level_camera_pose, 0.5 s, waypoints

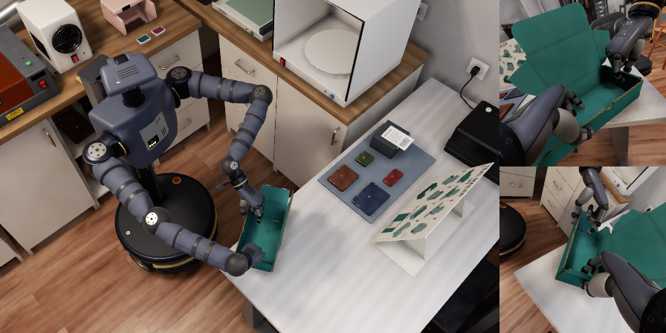R -29 1562 659, -1 100 -4, 46 4 89, 0, tips 7 49 122, 19 64 125, 6 45 62, -11 43 56, -22 41 51. L -16 1557 830, -2 92 -38, -86 18 49, 25, tips 14 -19 124, 15 -74 126, 7 -44 74, -9 -40 66, -21 -39 60. Base. Camera 2418, -1 82 57, 100 1 0
R493891415499600496546504589000t500500500i500500500m500500500r500500500l500500500 L496889457498592462414518549025t500500500i500500500m500500500r500500500l500500500 B500500500

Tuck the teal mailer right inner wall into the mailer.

R493892415498600495546505589000t507532482i501472487m500499500l501500501 L506889456494593462419518556010t501494499i500501500m500501499
